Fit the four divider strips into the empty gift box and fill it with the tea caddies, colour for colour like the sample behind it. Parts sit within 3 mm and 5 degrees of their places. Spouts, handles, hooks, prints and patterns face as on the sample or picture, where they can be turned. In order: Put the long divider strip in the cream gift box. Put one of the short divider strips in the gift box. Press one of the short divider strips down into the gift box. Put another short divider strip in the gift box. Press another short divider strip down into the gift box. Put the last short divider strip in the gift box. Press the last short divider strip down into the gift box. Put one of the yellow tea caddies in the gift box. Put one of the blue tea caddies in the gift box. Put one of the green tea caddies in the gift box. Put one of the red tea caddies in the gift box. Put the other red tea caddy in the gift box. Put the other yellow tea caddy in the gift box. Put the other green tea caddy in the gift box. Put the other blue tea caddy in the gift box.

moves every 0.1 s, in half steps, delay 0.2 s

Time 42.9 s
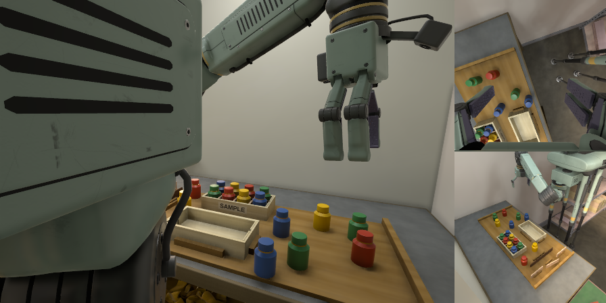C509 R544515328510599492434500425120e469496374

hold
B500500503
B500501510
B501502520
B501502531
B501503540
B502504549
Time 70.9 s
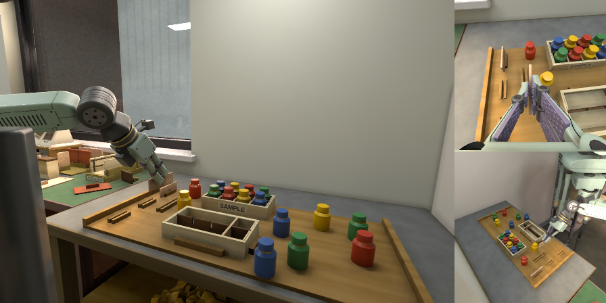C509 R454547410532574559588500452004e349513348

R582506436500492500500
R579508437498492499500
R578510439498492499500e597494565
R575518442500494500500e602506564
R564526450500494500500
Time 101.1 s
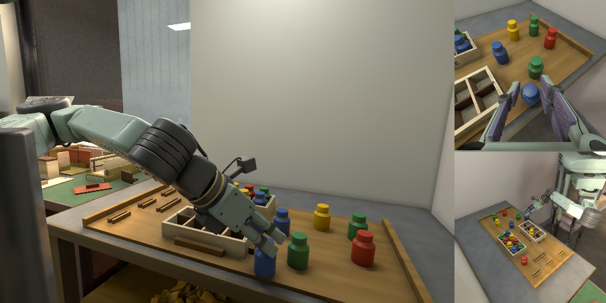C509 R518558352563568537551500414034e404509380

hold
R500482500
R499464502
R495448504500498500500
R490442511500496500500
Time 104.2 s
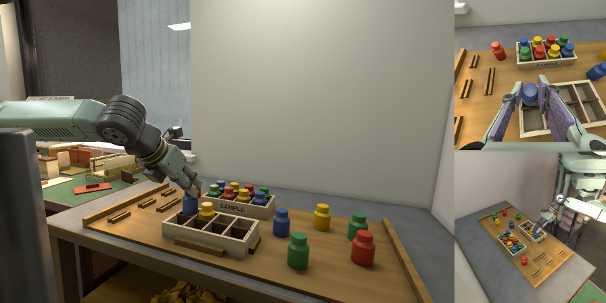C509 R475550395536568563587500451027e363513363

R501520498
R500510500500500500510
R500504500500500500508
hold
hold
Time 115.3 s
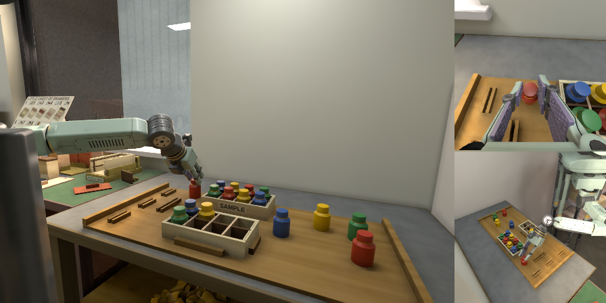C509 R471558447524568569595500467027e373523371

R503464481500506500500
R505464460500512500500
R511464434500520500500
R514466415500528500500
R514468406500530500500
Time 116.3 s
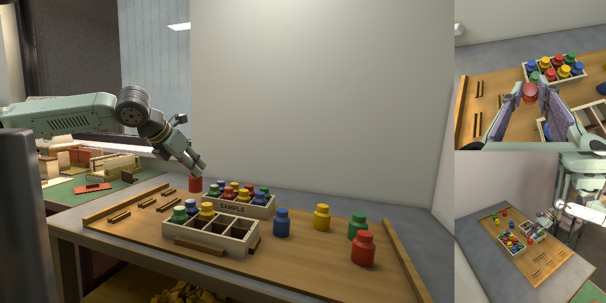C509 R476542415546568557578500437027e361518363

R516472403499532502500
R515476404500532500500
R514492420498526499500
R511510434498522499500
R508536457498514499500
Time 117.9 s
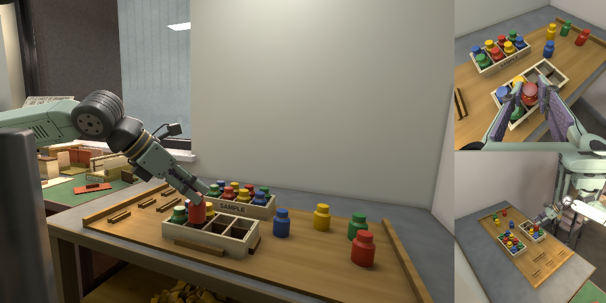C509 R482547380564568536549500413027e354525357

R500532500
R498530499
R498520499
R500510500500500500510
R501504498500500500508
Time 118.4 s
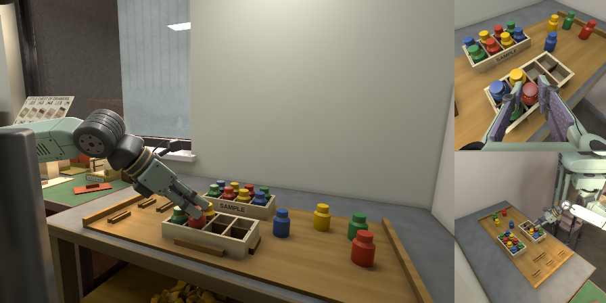C509 R481556380564568536549500413027e353530357

hold
R500500500
hold
hold
hold
R502484501
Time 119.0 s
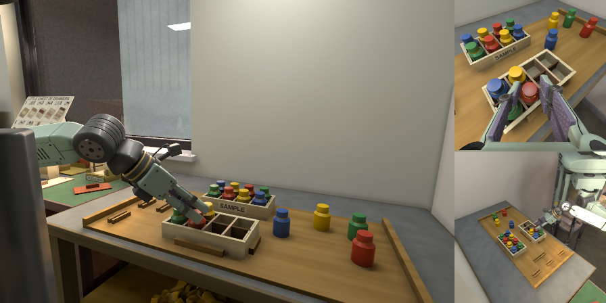C509 R481557380564568536549500413035e353531357

R507470499500500500517
R526466493
R548468489
R575474485499502497500
R593482480500504496500
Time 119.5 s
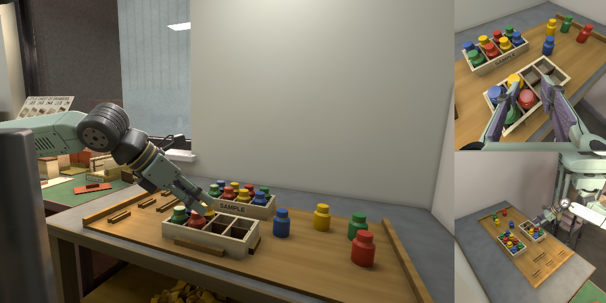C509 R485552379564568536549500413043e356527359

R600490479502504496500
R603492479
R606494478502502496500
R601498478502504496500
R601498478502504496500
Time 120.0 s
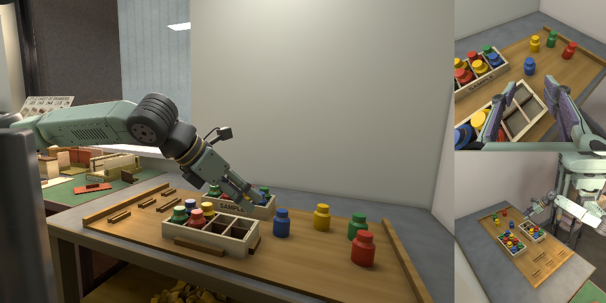C509 R511547374566567534547500411053e381518375

R605498479
R605498479502502496500
R603498479502504496500
R601498478502504496500
R603500479502504496500
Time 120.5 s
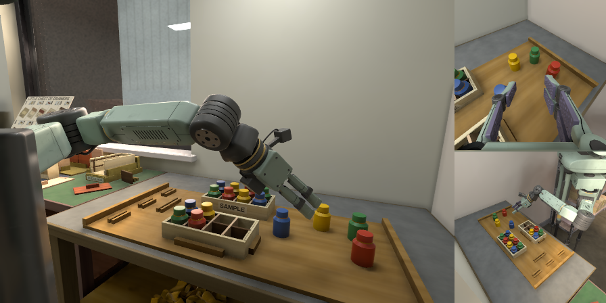C509 R540547368568565533544500410053e412515382

R595506481
R584510485502502496500
R562514489
R534516495
R514512498
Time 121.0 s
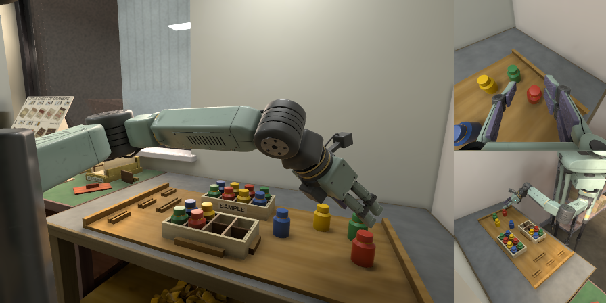C509 R565548362571563533542500409053e438515380

hold
hold
hold
R500516500
R500532500
R502536501
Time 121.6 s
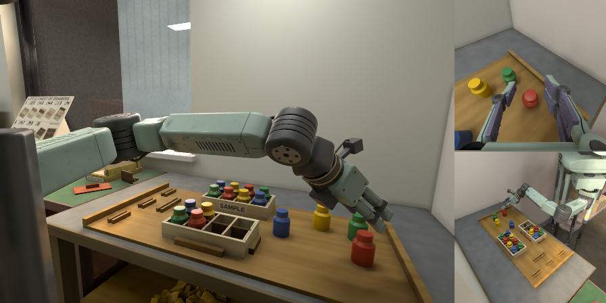C509 R568550362571563533542500409053e442517379

R500532500500502500460
R500520500500502500460
R500510500500500500460
R500506500500500500460
R500502500500500500460
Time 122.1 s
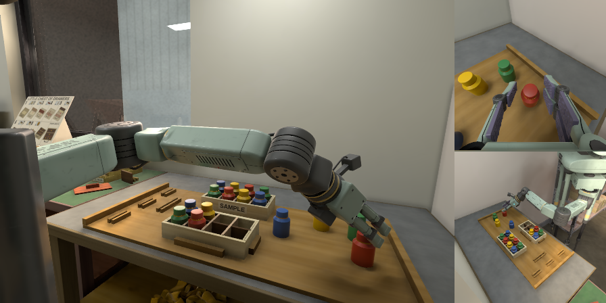C509 R568557362571562532541500409047e442521380

hold
hold
hold
hold
R498486499
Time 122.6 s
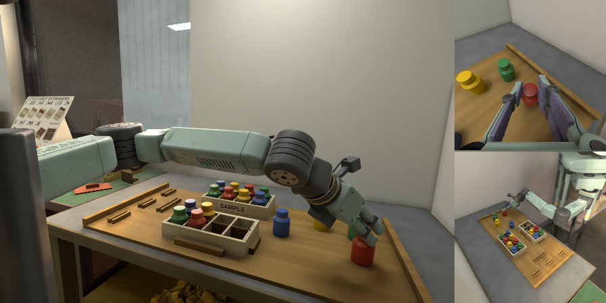C509 R568558362571562532541500409028e442522380

R496474500
R478470507500496500500
R459474515500492500500e466478505
R434476524500488500500e444478509
R416478529500486500500e427480510
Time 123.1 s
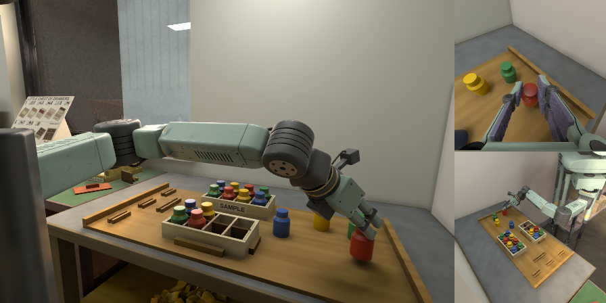C509 R566554362571562533542500409027e441519380

R405482532500484500500
R402486533500482500500
R401488535500480500500
R401488535499482502500
R401488535499482502500
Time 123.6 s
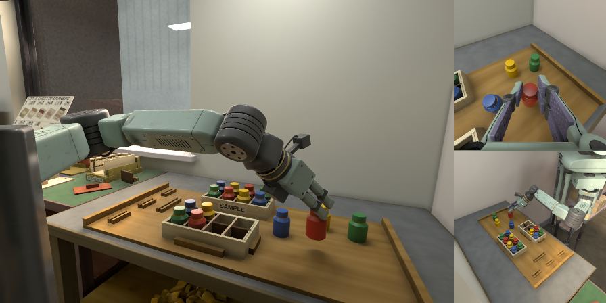C509 R544548370566562542554500416027e421515382

R401488535499482502500
R400490534500482500500
R401490535502482501500
R407496533501482503500
R418500528499484502500e429500473
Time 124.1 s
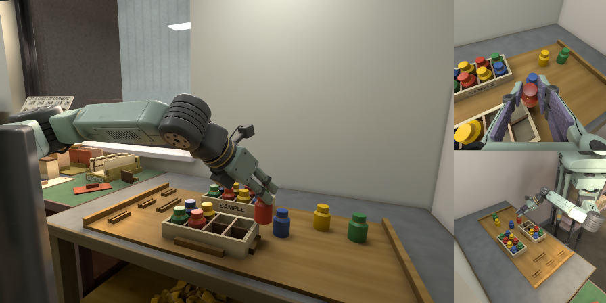C509 R517545379559562552567499426027e397514380

R441508519500488500500e444504478
R467512512500494500500
R486510506
hold
hold
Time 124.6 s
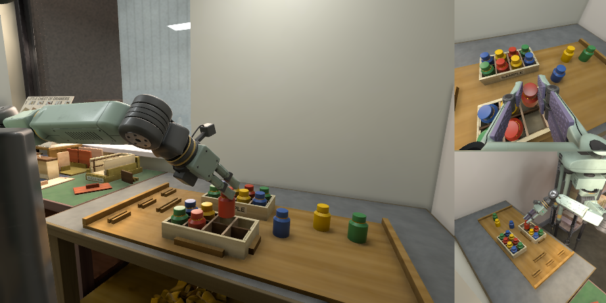C509 R498546385552562559575500434027e380515374

hold
R502510501
R502522501
R501530498
R501532498
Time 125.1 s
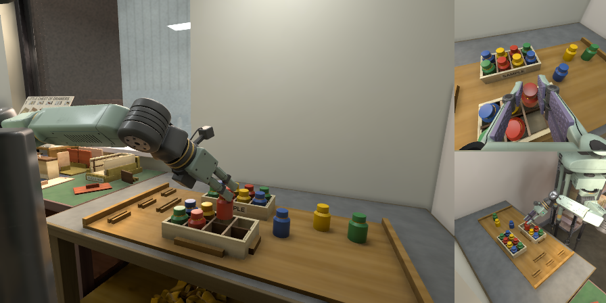C509 R498548386551562559575500434027e379516373

R500534500
R499530502
R500520500
R500512500500498500510
R500504500500500500508
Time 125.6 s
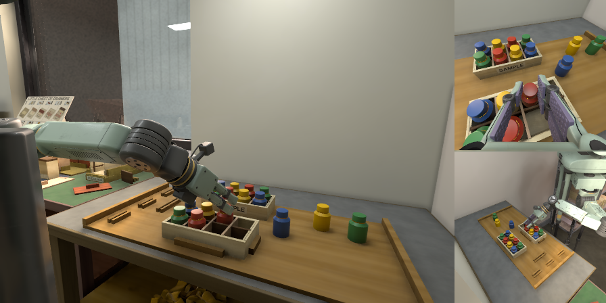C509 R498556386552562559575500434027e379521374

R498500499500500500500
hold
R500500500
hold
hold
R502488501
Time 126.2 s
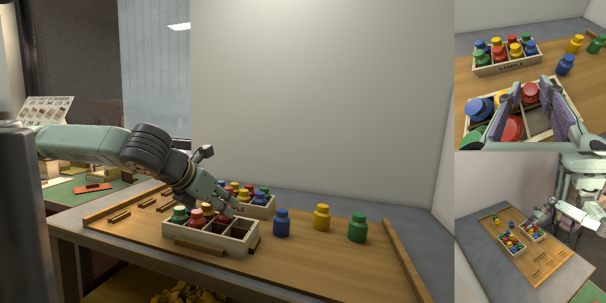C509 R498557386551562559576500435035e379522375

R506476501500500500517
R525472504500502500500
R547478508500506500500
R573482510500508500500e565482522
R591484515500510500500e578482524
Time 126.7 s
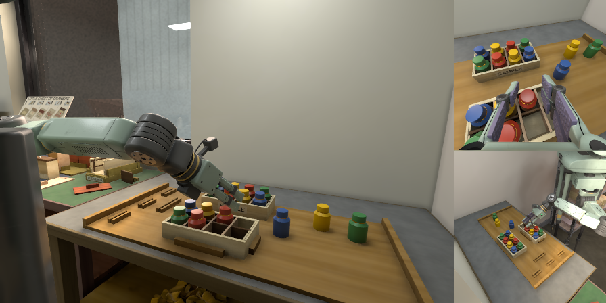C509 R501552386552562559575500434047e382520375

R600486515500512500500
R600490515500512500500
R600492515500510500500
R605492515501512498500
R604492517501512498500
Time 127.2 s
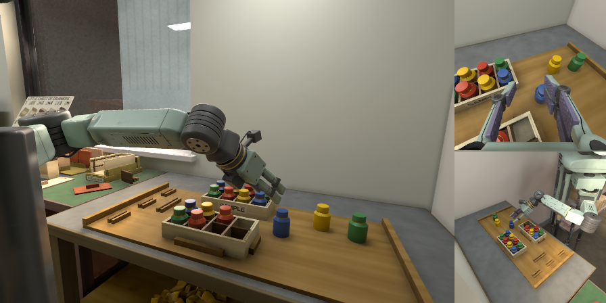C509 R527549391557563553568500427052e402516381

R602496516501512498500
R594500514501510498500
R586504512501510498500
R560510510500508500500
R533516506
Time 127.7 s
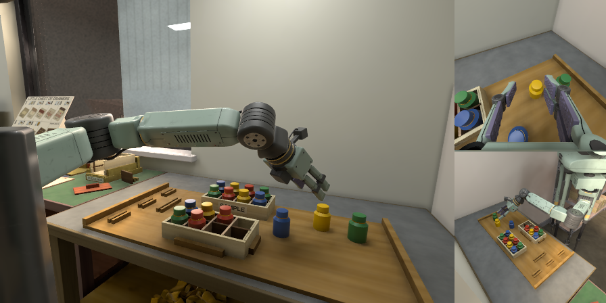C509 R554547395562562547561500421053e425517382

R516512504
hold
hold
hold
R498516499
R497532501
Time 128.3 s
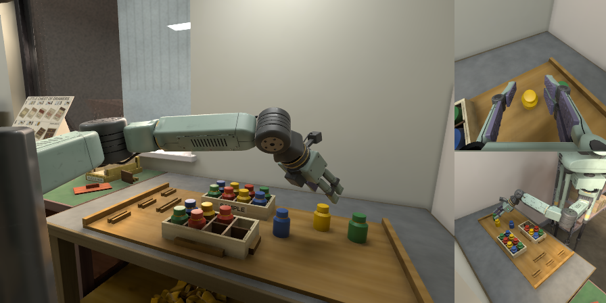C509 R561550396563563546559500419053e433519382

R499538502
R499532502500500500460
R500520500501500498460
R498512499500500500460e500500500
R500506500500500500460e496494500
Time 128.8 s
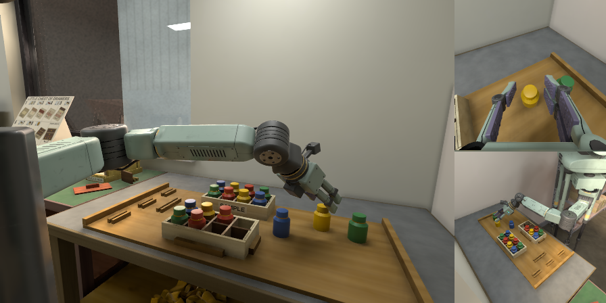C509 R561557396563562546558500419052e432523382

R500500500500500500460e500500500
hold
hold
hold
hold
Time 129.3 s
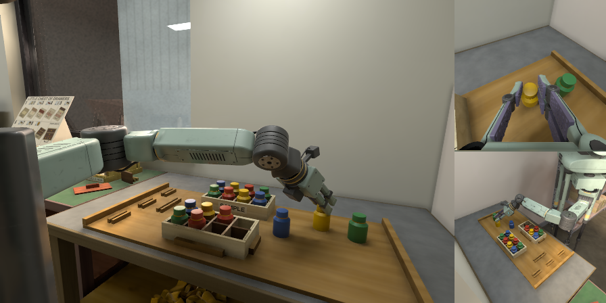C509 R560558396563562546559500419028e432524382

R500482500
R498460499
R487438495500502500500
R471428492500504500500
R447440484500506500500
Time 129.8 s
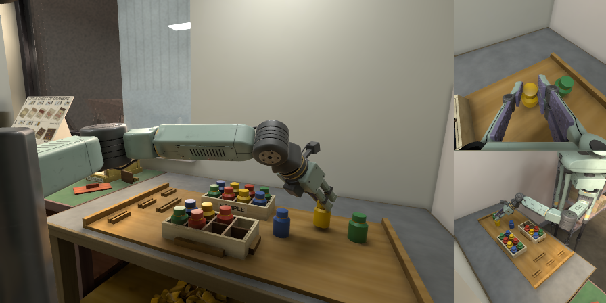C509 R560554396563562546558500419027e432522382

R426454478500506500500e426472500
R408468473500508500500e404480498
R401478470500508500500
R399482469500510500500
R399484469499510502500
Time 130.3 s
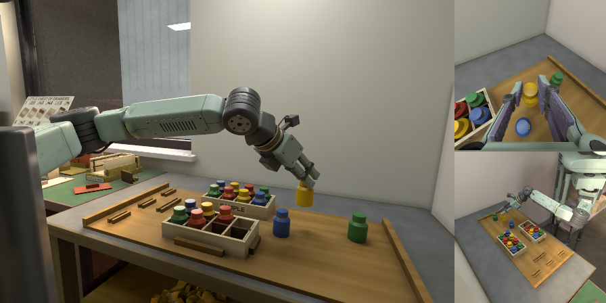C509 R544540391566562542554500416027e415514382

R398484470499510502500
R397484470499510502500
R397482468498510499500
R399484469498508499500
R408498473499508502500
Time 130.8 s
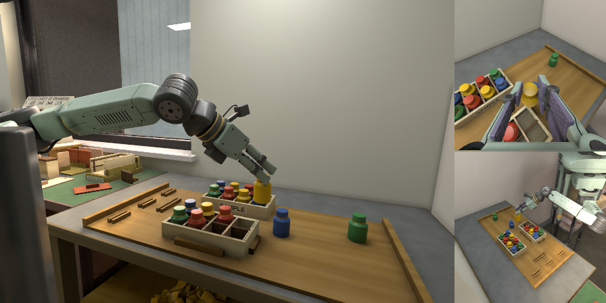C509 R516535383569562537546501411027e387515377

R426516478499508502500
R449540485
R467558490500502500500
R485556494
R495544497
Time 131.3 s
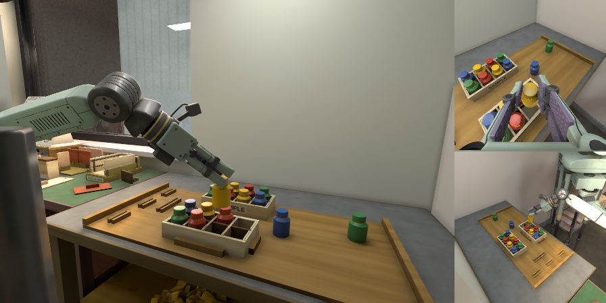C509 R494537376572562532540500409027e364524366

R500524500
hold
hold
hold
R500510500
